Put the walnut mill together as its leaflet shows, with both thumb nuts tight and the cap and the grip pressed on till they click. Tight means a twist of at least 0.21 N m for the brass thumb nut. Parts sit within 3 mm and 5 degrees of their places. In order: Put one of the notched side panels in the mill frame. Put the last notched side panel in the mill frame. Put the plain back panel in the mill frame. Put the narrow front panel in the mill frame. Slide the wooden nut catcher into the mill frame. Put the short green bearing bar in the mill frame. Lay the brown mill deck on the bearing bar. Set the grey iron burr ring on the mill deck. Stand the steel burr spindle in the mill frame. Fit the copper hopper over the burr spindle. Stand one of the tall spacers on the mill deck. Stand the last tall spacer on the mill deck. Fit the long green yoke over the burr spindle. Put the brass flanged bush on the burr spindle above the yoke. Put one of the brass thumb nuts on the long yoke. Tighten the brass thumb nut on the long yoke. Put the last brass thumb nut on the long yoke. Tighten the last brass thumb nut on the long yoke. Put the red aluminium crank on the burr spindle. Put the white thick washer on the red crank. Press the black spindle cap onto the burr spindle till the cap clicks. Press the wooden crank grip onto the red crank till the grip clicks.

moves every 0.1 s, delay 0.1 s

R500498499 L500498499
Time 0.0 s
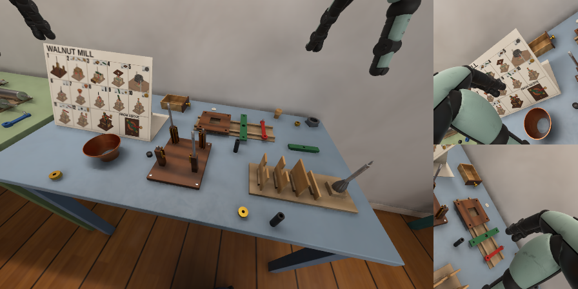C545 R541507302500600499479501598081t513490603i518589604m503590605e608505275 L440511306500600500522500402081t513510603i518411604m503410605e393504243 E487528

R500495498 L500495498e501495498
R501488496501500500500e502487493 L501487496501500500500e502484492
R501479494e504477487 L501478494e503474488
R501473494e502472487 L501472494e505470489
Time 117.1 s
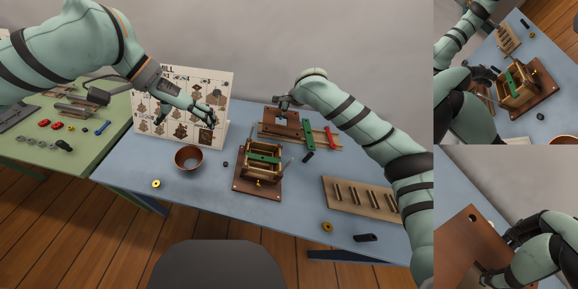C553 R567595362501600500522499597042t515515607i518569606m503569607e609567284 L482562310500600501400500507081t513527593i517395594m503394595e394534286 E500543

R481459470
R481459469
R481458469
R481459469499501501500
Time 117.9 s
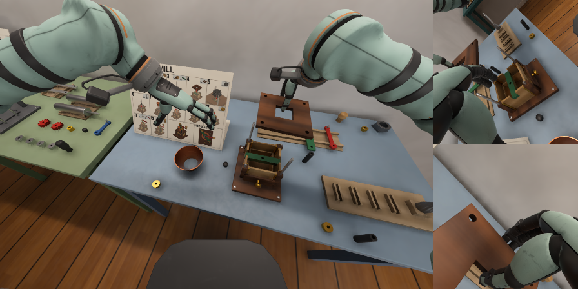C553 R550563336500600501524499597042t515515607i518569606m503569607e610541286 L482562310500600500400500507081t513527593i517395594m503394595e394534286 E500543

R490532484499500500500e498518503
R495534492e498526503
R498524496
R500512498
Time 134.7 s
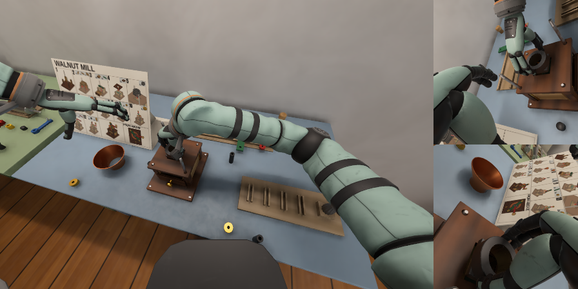C553 R467593316501600500413501549047t515510605i518570606m503569607e558569301 L427567313500600500414500449081t513527593i517395594m503394595e371523239 E500543

hold
R502498499
R503498499
hold
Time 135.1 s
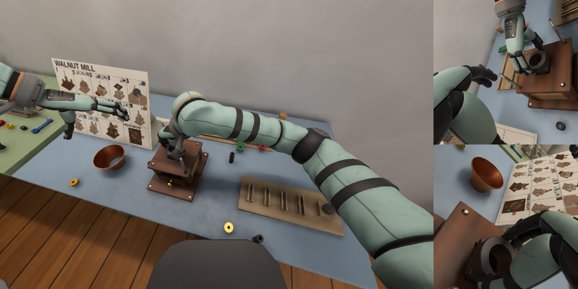C553 R467594317500600499413501549047t515510605i518570606m503569607e559569301 L427567313500600500414500449081t513527593i517395594m503394595e372523239 E500543

hold
hold
R500500499502500500500
R500502499503499499500
R501503499
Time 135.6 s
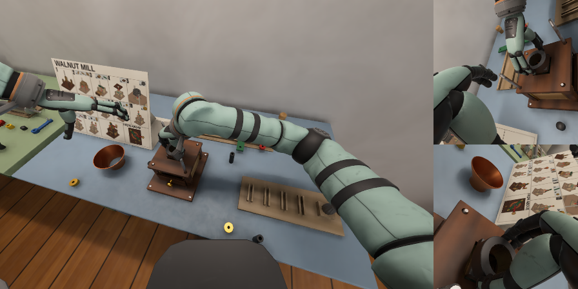C553 R468594317501600501413500549047t515510605i518570606m503569607e559570301 L427567313500600500414500449081t513527593i517395594m503394595e372523239 E500543

R501503499501500500500
R501501499
hold
hold
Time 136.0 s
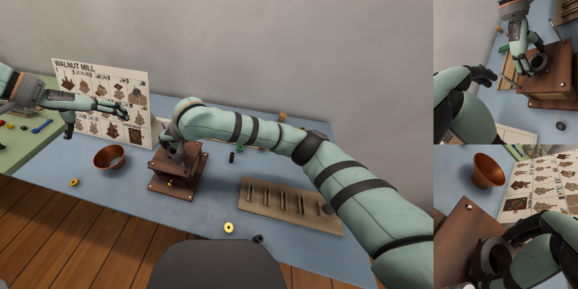C553 R467596317501600502413500549047t515510605i518570606m503569607e559571300 L427567313500600500414500449081t513527593i517395594m503394595e372523239 E500543

R501501499500501500500
R501503499
R501502499500501500500
R501499499
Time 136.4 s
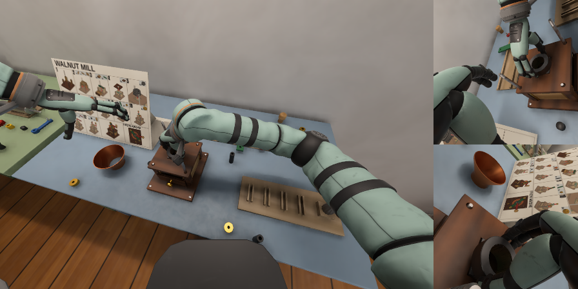C553 R467597317501600502413500549047t515510605i518570606m503569607e559572300 L427567313500600500414500449081t513527593i517395594m503394595e372523239 E500543

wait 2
R501499499t500506500i500496500m500497500
Rt500501500i500501500m500500501
Rt500499500m500501500
Rt500499500i500502500m500502500
Rt500498500i500502500m500502499
Rt500497500i500503500m500503499
Rt499492500i500507500m500509499
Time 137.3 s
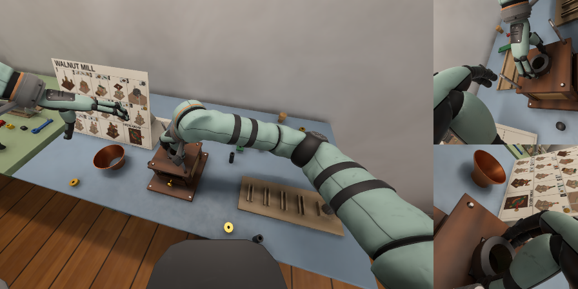C553 R467598317502600502413500550052t515508605i519573606m503571607e559572300 L427567313500600500414500449081t513527593i517395594m503394595e372523239 E500543

Rt498493499
Ri499503499
Rt498498499
Ri499500499
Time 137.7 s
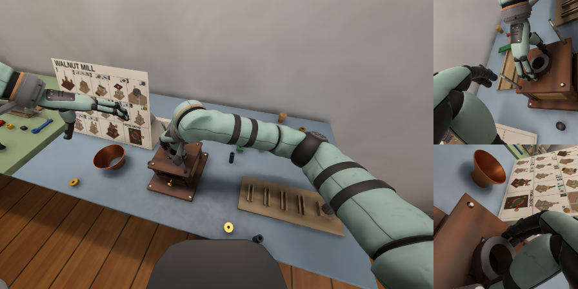C553 R467598317502600502413500550066t514501605i518579606m503579606e559572300 L427567313500600500414500449081t513527593i517395594m503394595e372523239 E500543

hold
Ri500501500
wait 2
R501488499t500505500i500494500m500495499
R504477499t500511500i500488500m500490500
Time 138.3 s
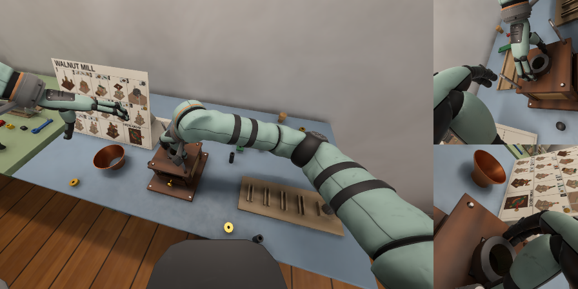C553 R467597317502600502413500550067t513500605i518579605m503579606e559572300 L427567313500600500414500449081t513527593i517395594m503394595e372523239 E500543

R519472498500501500500t500512500m500488500
R535472498500502500500t500511500i500489500m500488500
R545473498500503500500t500510500i500489500m500488500
R549475498499503500500t500501500i500499500m500499500
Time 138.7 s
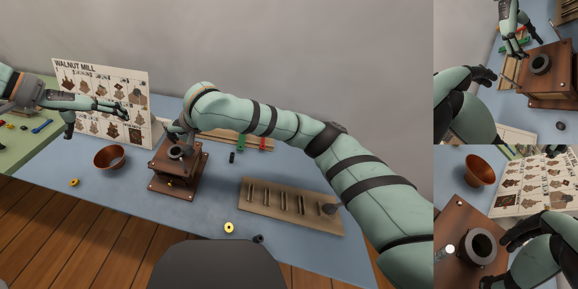C553 R478586317501600503415500552041t513512605i518566605m503566606e566565302 L427567313500600500414500449081t513527593i517395594m503394595e372523239 E500543

R549476498499502500500t500505499i500496499m500498499e542489494
R548477499499502500500t500502500i500497500m500496500
R542480499499503499500t500504500
R533484498t500501500i500499500m500499500
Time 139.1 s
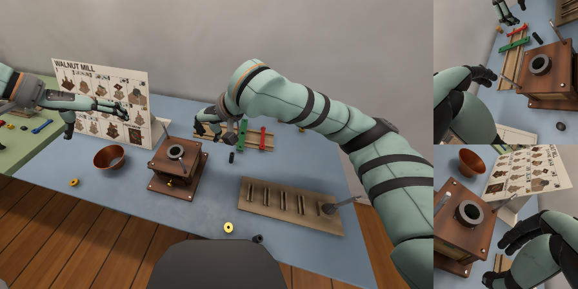C553 R498576316500600502417499555031t513517604i518560605m503561605e584560300 L427567313500600500414500449081t513527593i517395594m503394595e371523239 E500543

R519490498t500505499i500497499m500499499
Rt500502500i500499500m500499500
Rt500502500i500498500m500498500
Rt500505500i500496500m500497500
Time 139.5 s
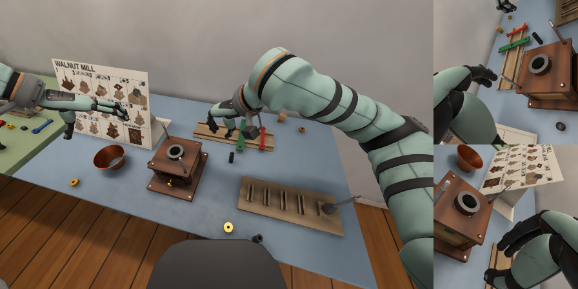C553 R504573316501600502417500556026t513520604i517558605m503559605e592556297 L427567313500600500414500449081t513527593i517395594m503394595e371523239 E500543

Rt499500500i500501500m500499500 B499501499
Rt500499500m500501500 B495508489
Rm500501500 B488520473
Ri500501500 B482532457
